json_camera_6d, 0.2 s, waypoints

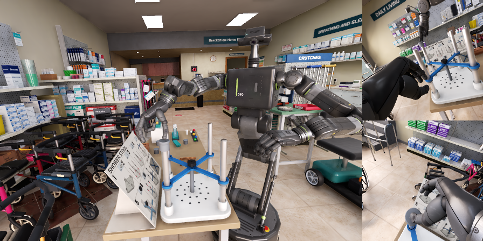R -97 61 575, 14 97 -19, -98 10 -18, 58, tips 22 10 124, 24 83 125, 6 83 125, -10 40 66, -21 39 60. L 315 123 646, -55 75 36, 83 43 37, 13, tips 15 -33 124, 21 -60 125, 4 -60 125, -12 -61 121, -28 -63 110. Base. Camera 552, -4 -96 -26
{"right": {"position": [-0.097, 0.061, 0.575], "rotation": [0.157, -0.210, -0.965, -0.978, 0.104, -0.182], "gripper": 0.058, "thumb": [0.022, 0.010, 0.124], "index": [0.024, 0.083, 0.125], "middle": [0.006, 0.083, 0.125], "ring": [-0.010, 0.040, 0.066], "little": [-0.021, 0.039, 0.060]}, "left": {"position": [0.315, 0.123, 0.646], "rotation": [-0.121, -0.499, 0.858, 0.827, 0.427, 0.366], "gripper": 0.013, "thumb": [0.015, -0.033, 0.124], "index": [0.021, -0.060, 0.125], "middle": [0.004, -0.060, 0.125], "ring": [-0.012, -0.061, 0.121], "little": [-0.028, -0.063, 0.110]}, "base": [0.000, 0.000, 0.000]}

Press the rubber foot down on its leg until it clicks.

{"right": {"position": [-0.096, 0.082, 0.579], "rotation": [0.160, -0.189, -0.969, -0.980, 0.087, -0.179], "gripper": 0.056, "thumb": [0.009, 0.012, 0.124], "index": [0.024, 0.083, 0.125], "middle": [0.006, 0.082, 0.125], "ring": [-0.010, 0.040, 0.066], "little": [-0.021, 0.039, 0.060]}, "left": {"position": [0.314, 0.125, 0.645], "rotation": [-0.122, -0.501, 0.857, 0.828, 0.425, 0.366], "gripper": 0.013, "thumb": [0.015, -0.033, 0.124], "index": [0.021, -0.060, 0.126], "middle": [0.004, -0.060, 0.125], "ring": [-0.012, -0.060, 0.122], "little": [-0.028, -0.063, 0.110]}, "base": [0.000, 0.000, 0.000]}
